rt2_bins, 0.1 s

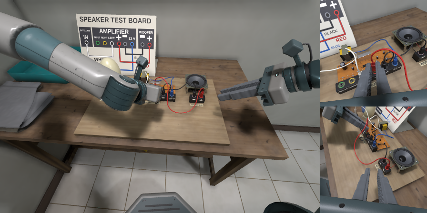R 457 -242 956, 43 57 -70, 80 -60 1, 19. L 561 -2 904, 73 -31 -61, -38 -92 0, 11. Camera 132 -6 1289, 65 -3 -76, -5 -100 0

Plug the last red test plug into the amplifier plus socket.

0 128 128 128 128 128 128 217 129 128 128 128 128 128 255
